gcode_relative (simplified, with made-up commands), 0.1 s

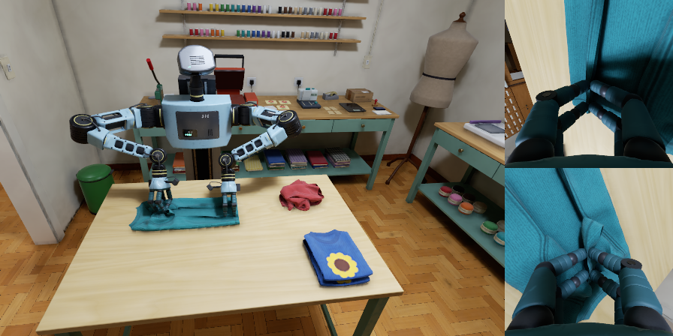R 422 -163 34, 50 -1 -87, 77 -46 45, 0, tips 18 -9 128, 19 6 128, -19 8 129, -19 -8 129. L 471 120 27, 61 -1 -79, -79 1 -61, 0, tips 18 9 128, 19 -6 128, -19 -7 128, -19 7 128. Base. Camera 1333 63 788, -84 14 -53, 14 99 4

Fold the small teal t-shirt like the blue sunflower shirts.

T1 G91 G1 X-1.3 Y0.6 Z0.4 A0.5 B0.2 C0.0 S0.0
T2 G91 G1 X0.0 Y-0.3 Z0.4 A0.1 B-0.4 C0.0 S0.0
